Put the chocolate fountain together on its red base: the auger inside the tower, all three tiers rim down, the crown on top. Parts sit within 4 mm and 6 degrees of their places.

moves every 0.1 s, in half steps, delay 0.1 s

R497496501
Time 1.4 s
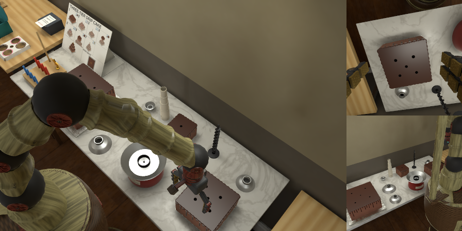C553 R514763353499600500437500578132e444616344

B501495500
B505482500
B508468500
B510460500
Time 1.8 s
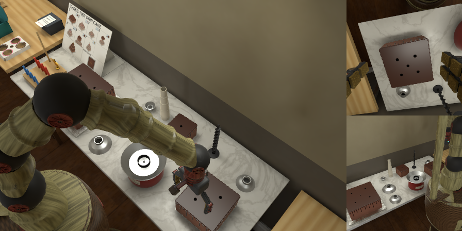C553 R517762351500600499437500578132e446616342

B510462499
B508472499
hold
R481490511
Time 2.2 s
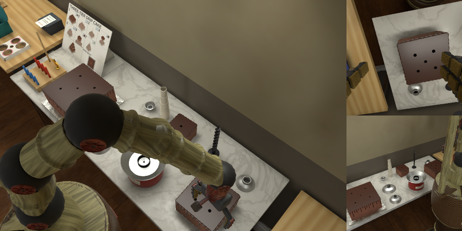C553 R532763340499600501437499578132e459615332

hold
hold
hold
hold
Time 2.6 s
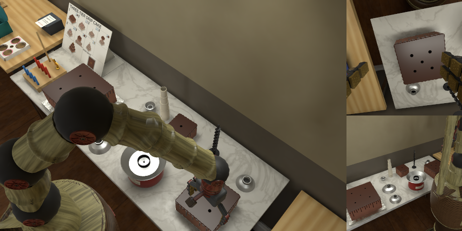C553 R529762342500600500437500578132e459616332

hold
hold
hold
hold
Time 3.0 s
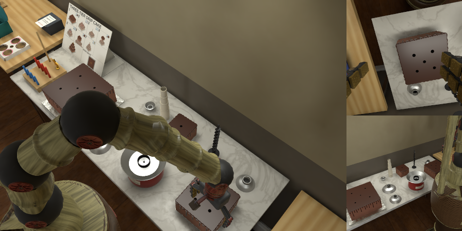C553 R530763341499600500437500578132e459616332

R502496523500500500460
R507496548500500500460
R513494573500500500460
R514492589
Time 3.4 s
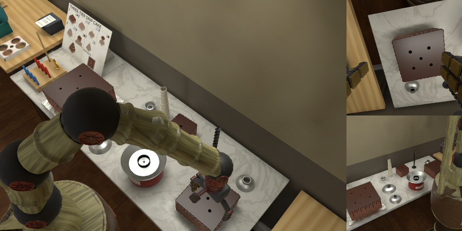C553 R532762351499600500437500578130e460617336

R512490597501500498460
R511488599501500498460
R511486599502500501460
R514486598503500499460
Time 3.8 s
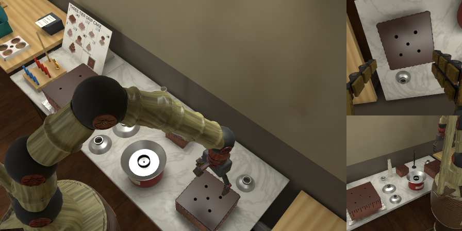C553 R535760372499600499437500578098e463619346

R516488599503500499460
R516488599503500499464
R516490599
R516490599
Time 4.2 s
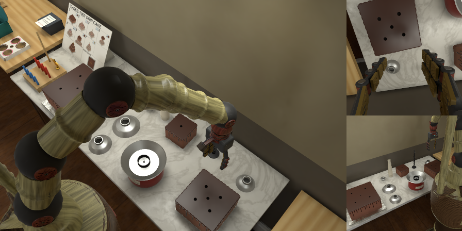C553 R539759391500600499438500578066e465622354

R514494598
R514494598
R515498597
R517500597
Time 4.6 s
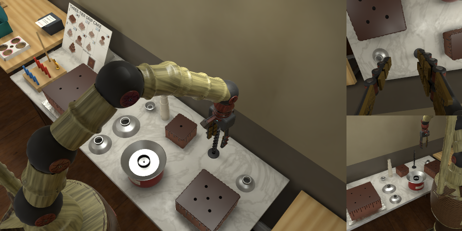C553 R543758416500600499437500578053e469630368

R518504596
R516508590
R510510574
R507508555
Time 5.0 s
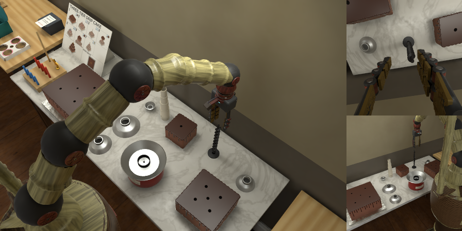C553 R546761436500600499437500578053e473640379

R503502526
hold
hold
hold
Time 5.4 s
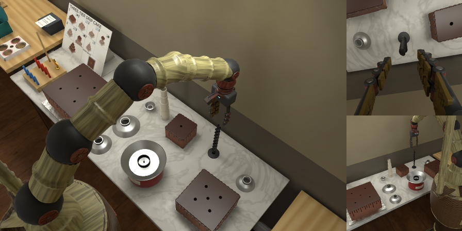C553 R547761440500600500437500578053e473642381

R501498498
R501508498
R499526497
R497548496
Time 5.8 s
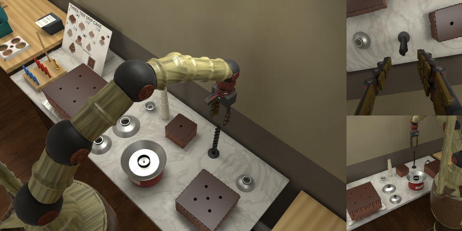C553 R547764440500600500437500578053e474644381

R497566496
R499576497
R499578497
R497576496
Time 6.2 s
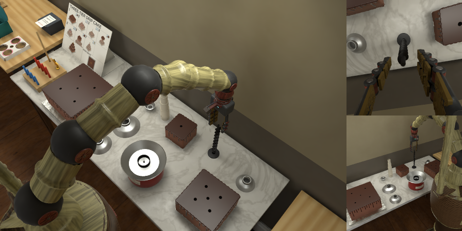C553 R547780440500600500437500578053e478652384

R497572496501498498500
R499560497
R499542497
R500524496
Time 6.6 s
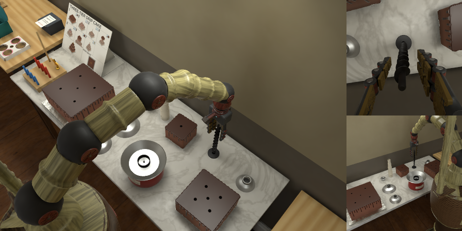C553 R547793440500600500437500577053e480659386

hold
hold
hold
R499496497500500500465
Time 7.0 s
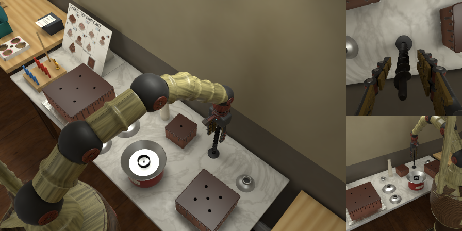C553 R547796440500600500437500577053e481661387

hold
hold
hold
hold
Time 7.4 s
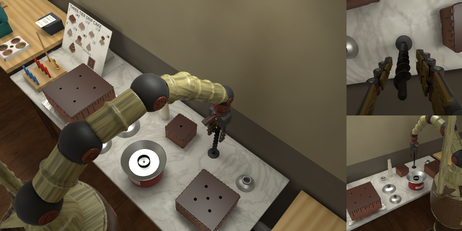C553 R547796440500600500437500577041e481661387

hold
hold
hold
R499498497
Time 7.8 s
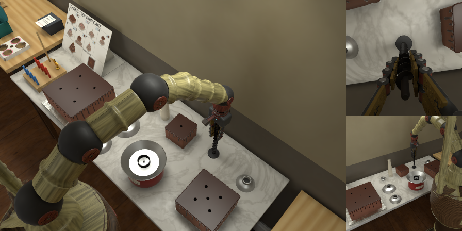C553 R547796440500600500437500577022e481661387

hold
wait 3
R499476497
R496454496
R484432492
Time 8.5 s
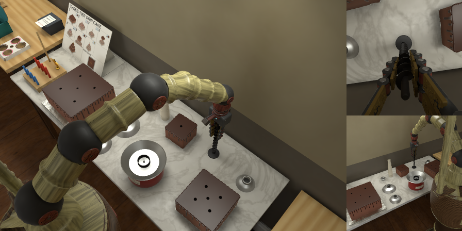C553 R547791440501600500437500577022e480658386

R464426487
R443422481
R423426475
R413436473
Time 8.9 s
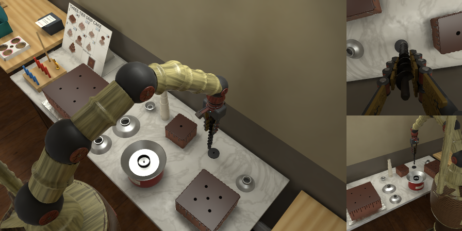C553 R535776436501600500437500577022e470642381

R409444471
R406452469
R404458468
R400462468
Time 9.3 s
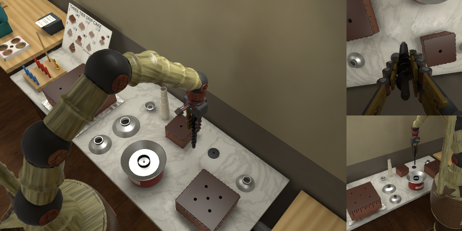C553 R515766431501600500437501577022e456627375

R398466468
R396472467
R396480467
R396486467
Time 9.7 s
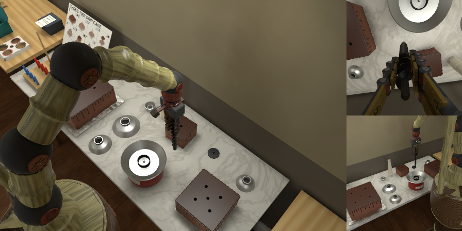C553 R493760424501600500437501578022e442616367

R396494467
R396504467
R401514469
R419520474
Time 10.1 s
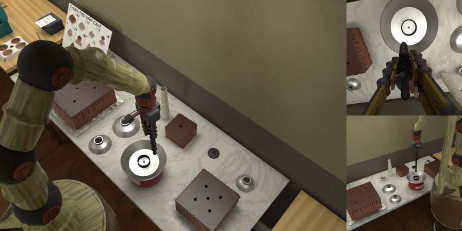C553 R470761418501600500437501577022e430611362

R441520480
R469514487
hold
hold
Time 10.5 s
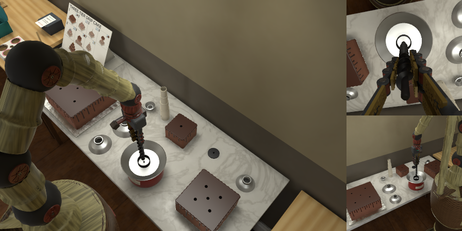C553 R462764415501600500437501577022e428611362

hold
hold
hold
R497494496
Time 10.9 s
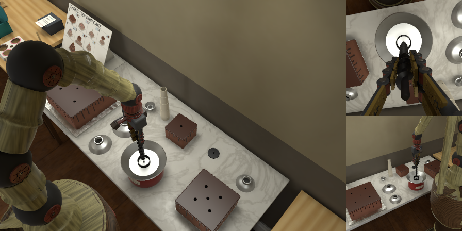C553 R462764415500600500437500577022e427611362

R498494495
hold
hold
hold
hold
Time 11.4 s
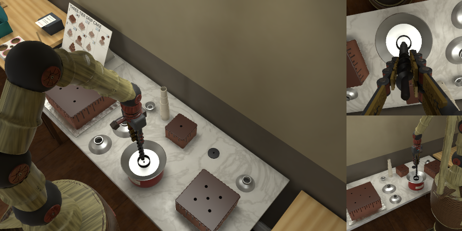C553 R462764415500600500437500577022e427611361

R499500497
R499506497
R502508496502500501500
R502508496
R500508496503502499500
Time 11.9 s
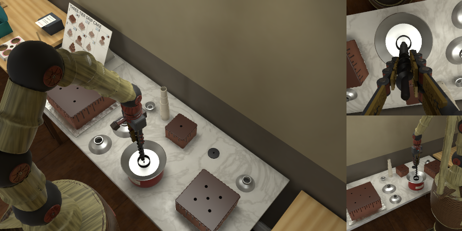C553 R462766415500600500437500577022e428612362

R500508496503500499500
R500508496
R500508496
R502508496
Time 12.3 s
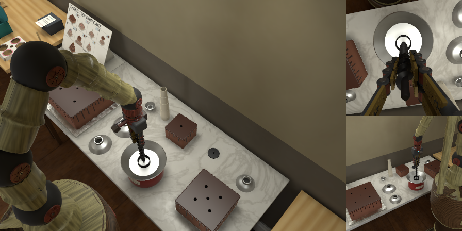C553 R462768415500600501437499578022e429613363

R501506498
R499506497
R499508497
R500508496
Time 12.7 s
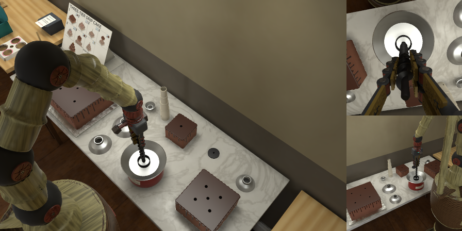C553 R463771415500600501437499577022e430614365

R500508496
R499508497
R499506497
hold
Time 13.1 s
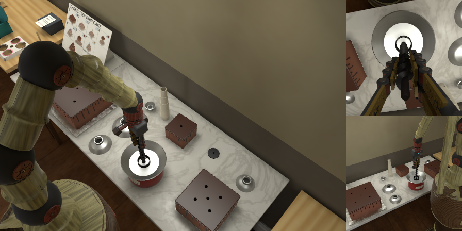C553 R463773415500600501437499577022e431615366

hold
R500500496500500500530
hold
hold
hold
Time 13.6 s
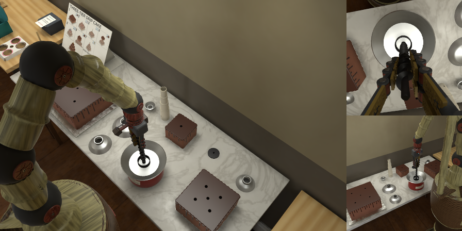C553 R463773415500600501437499577024e431615366

hold
hold
hold
hold
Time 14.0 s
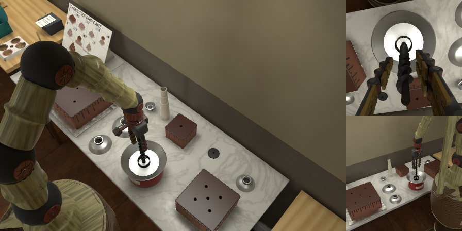C553 R463774415500600501437499577052e431615366

R499488497
R499464497
R499436497
R498410495
